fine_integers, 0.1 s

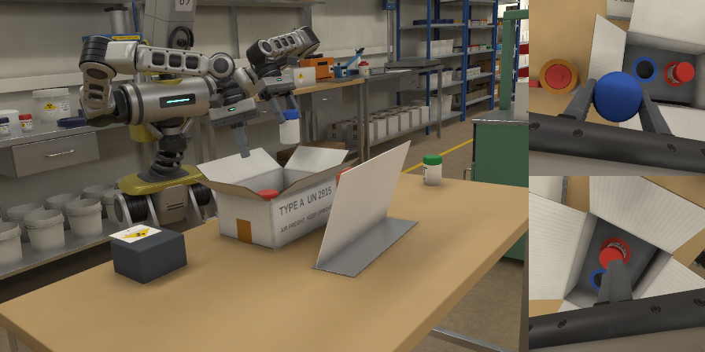R 524 -29 219, 20 9 -98, -61 -77 -20, 0. L 401 203 265, 49 8 -87, 17 -99 0, 56. Base. Camera 1532 -648 455, -81 54 -24, 57 82 -7
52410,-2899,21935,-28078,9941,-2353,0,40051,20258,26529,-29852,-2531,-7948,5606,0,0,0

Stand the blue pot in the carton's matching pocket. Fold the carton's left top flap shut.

52236,-6974,23444,-26201,12217,106,0,39973,20144,26818,-29829,-2527,-7997,4597,6,2,1
